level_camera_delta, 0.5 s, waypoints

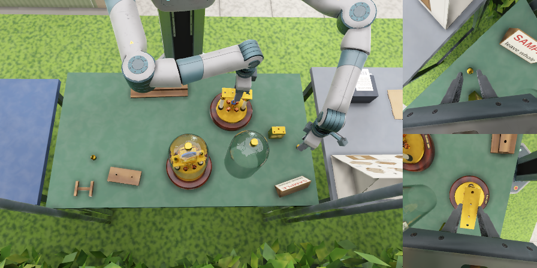R 173 1012 535, 0 100 1, 6 -1 100, 42. L 459 1132 366, 0 100 0, -55 0 -84, 39. Base. Camera 1189, 3 94 34, 100 -3 0

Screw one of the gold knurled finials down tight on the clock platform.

R497500499500500500490 L498500499 B500500500
